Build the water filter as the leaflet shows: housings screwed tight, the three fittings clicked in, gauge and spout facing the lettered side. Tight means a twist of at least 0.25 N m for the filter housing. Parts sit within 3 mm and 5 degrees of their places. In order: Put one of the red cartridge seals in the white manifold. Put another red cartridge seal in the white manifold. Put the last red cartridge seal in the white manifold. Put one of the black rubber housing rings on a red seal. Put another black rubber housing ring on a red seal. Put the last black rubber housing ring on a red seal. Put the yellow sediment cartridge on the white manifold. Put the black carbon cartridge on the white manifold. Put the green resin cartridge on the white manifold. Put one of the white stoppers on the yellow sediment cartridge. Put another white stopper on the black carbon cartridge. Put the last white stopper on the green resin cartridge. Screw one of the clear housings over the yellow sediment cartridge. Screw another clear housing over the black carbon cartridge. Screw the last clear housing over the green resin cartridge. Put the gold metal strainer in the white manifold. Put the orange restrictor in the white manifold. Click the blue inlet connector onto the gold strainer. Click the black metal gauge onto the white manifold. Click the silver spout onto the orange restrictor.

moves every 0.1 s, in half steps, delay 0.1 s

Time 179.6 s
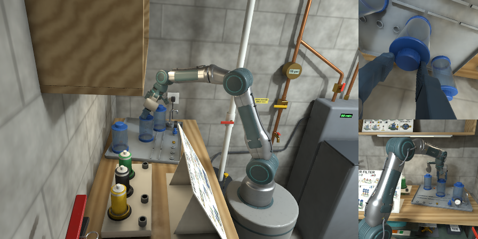C525 R456641553456590502496500400042e566568505

R502498500
R502490500
R502482498
R502472498
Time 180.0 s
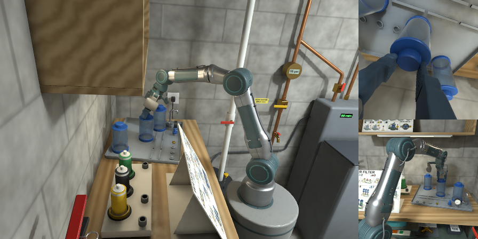C525 R456640554456590502496500400041e566568505

R504472498
R504480498
hold
hold
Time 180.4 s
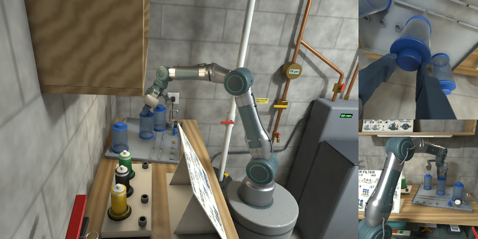C525 R457637553456590502496500400041e566568505

hold
R503482488
R505466470
R511456437500498502500
R516456409
